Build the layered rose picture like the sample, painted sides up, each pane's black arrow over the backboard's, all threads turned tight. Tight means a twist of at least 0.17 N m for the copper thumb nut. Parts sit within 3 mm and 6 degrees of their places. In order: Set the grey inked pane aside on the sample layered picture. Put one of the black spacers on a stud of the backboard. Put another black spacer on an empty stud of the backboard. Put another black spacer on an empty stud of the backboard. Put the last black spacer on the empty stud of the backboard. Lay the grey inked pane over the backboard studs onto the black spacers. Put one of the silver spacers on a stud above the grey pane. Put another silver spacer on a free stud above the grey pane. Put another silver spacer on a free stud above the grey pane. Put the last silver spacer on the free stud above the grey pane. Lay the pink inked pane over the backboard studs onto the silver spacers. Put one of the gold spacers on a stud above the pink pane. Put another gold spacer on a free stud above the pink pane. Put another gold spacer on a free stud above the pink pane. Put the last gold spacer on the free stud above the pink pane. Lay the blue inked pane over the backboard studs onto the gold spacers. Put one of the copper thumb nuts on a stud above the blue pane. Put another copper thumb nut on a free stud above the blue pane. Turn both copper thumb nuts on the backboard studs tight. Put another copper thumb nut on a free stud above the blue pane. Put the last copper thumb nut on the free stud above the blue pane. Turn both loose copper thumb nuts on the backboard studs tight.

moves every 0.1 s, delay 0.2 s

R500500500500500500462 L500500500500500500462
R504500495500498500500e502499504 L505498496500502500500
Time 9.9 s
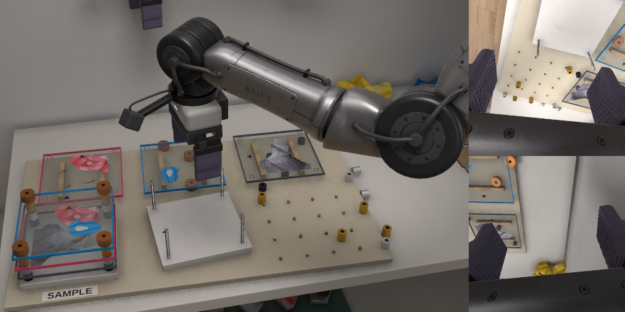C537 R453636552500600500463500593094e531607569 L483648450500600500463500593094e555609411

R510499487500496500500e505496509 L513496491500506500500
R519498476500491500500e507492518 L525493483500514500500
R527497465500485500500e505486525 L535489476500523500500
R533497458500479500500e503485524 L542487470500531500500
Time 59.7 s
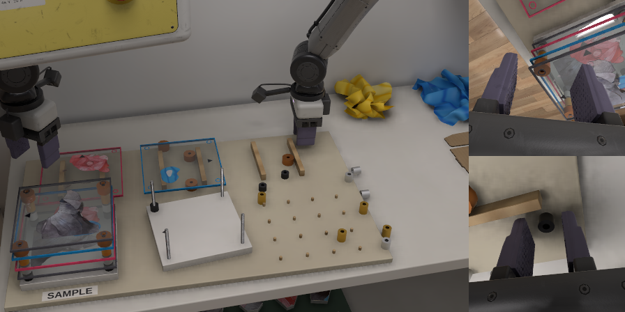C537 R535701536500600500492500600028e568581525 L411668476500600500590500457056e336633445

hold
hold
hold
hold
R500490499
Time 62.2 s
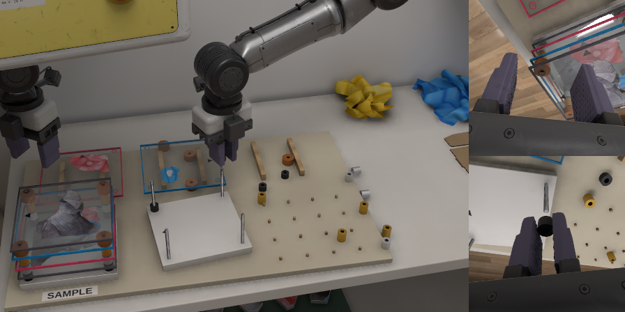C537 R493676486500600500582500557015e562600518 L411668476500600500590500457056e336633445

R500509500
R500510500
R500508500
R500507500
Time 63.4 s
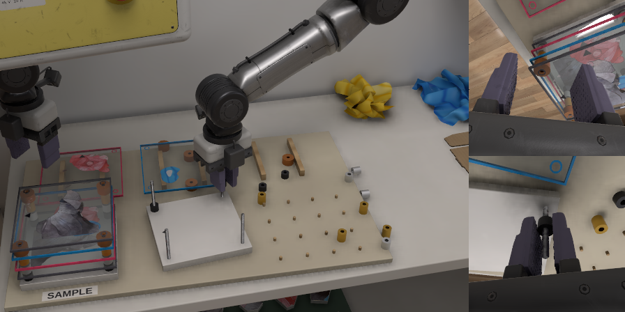C537 R493693486500600500583500556015e558607517 L411668476500600500590499457056e336633445

R500506500
R500501500
hold
hold
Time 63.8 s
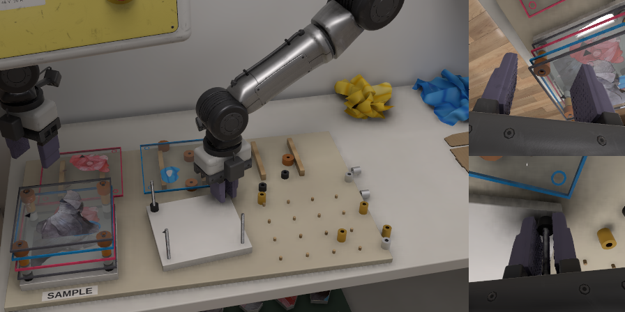C537 R493697486500600500583499556015e555609517 L411668476500600500590499457056e336633445

hold
hold
hold
hold
hold
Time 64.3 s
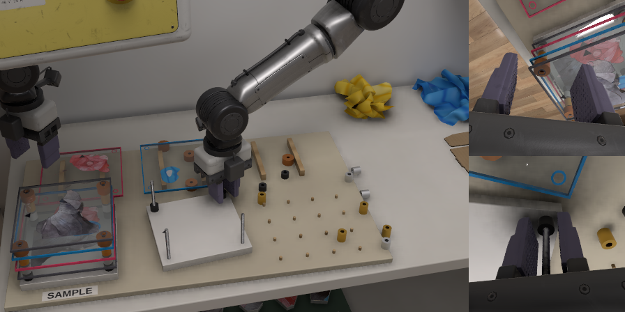C537 R493697486500600500583499556028e556609517 L411668476500600500590499457056e336633445

R500491500
R500480500
R500466500
R502459501500500500503
R511460506500504500500e520472503
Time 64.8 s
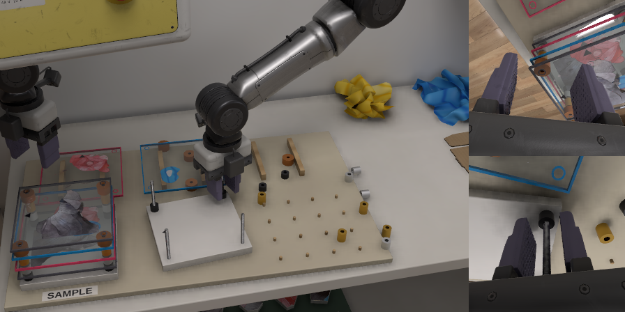C537 R493694486500600500583499556028e557608517 L411668476500600500590499457056e336633445

R521469512500508500500
R530491518500514500500
R534513519500518500500
R530523517500515500500
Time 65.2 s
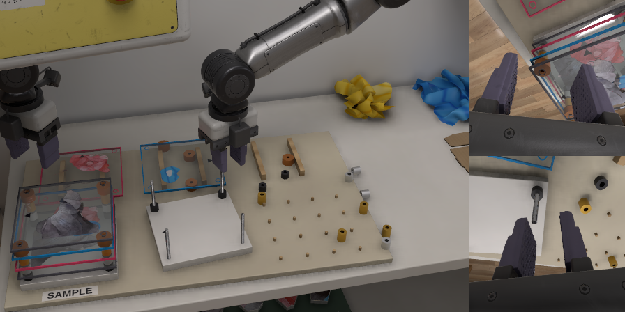C537 R497678488500600500586500552031e564597517 L411668476500600500590499457056e336633445

R522521513500509500500
R515519509
R510519506
R506519504
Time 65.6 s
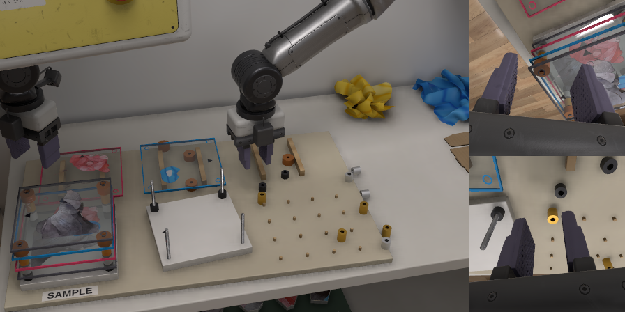C537 R509686495500600500594500534031e571589514 L411668476500600500590499457056e336633445

R503518502
R501511501
R500504500
R500500500
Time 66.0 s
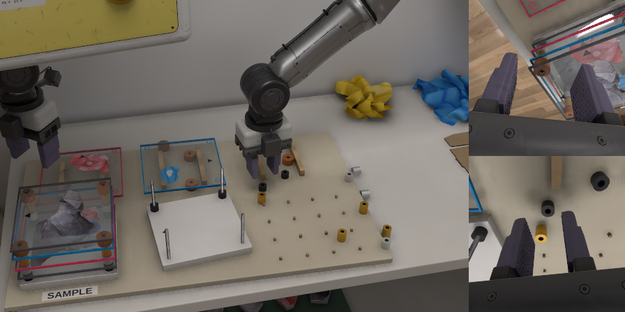C537 R512693497500600500594500534031e570592514 L411668476500600500590499457056e336633445

hold
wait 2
R500507499
R500515499e494509503
R500519499e492511503
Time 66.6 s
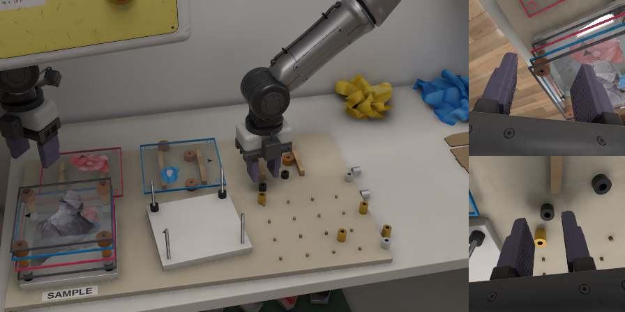C537 R512694497500600500594500534031e569592514 L411668476500600500590499457056e336633445

R500517500500500500469e493510502
R501511499
R500506500
hold
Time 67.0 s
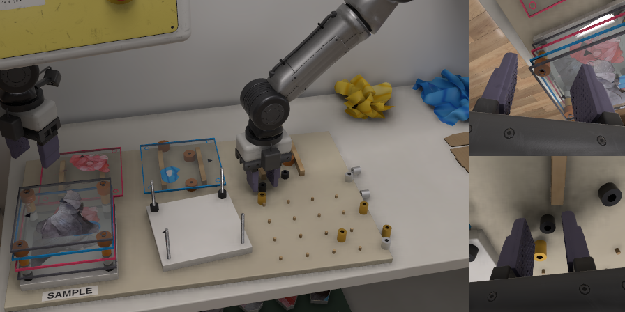C537 R512700497500600500594500534031e566596515 L411668476500600500590499457056e336633445

hold
hold
hold
hold
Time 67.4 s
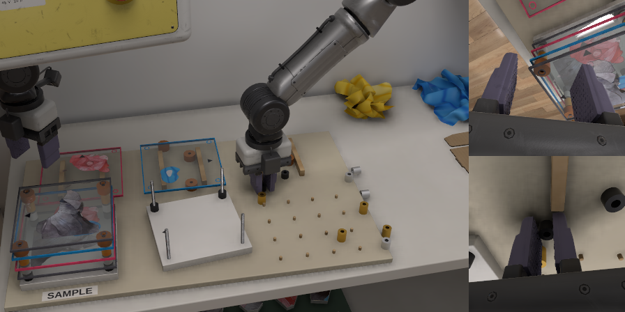C537 R512702497500600500594500534016e566597515 L411668476500600500590499457056e336633445

hold
R500490497
R499480492
R495473478500495500500
R491472464500488500500
R488471453500482500500
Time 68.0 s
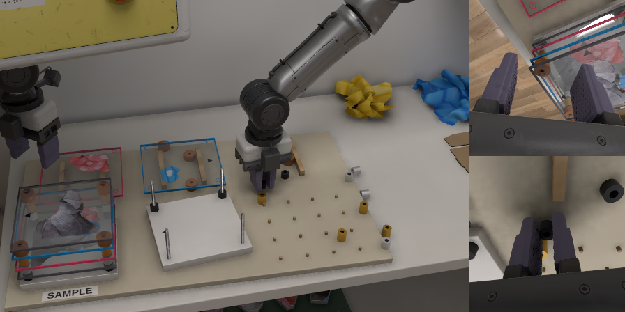C537 R512698495500600500594500534015e567595515 L411668476500600500590499457056e336633445

R487471450500478500500e497512493
R487471449500476500500e494517493
R487472451499477500500e492520491
R489475455499482500500e492521488
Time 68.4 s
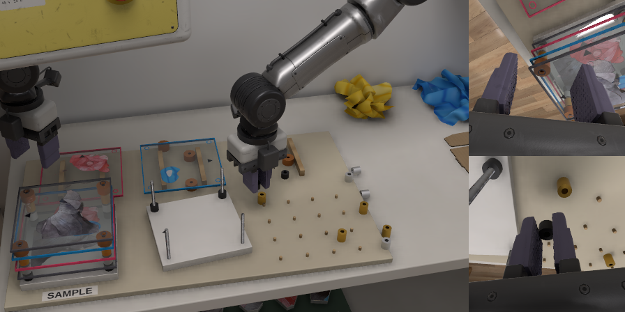C537 R507686478500600500584499554015e568597511 L411668476500600500590499457056e336633445

R491480462500487500500e491521488
R493490473500493500500
R496500482
R498504491
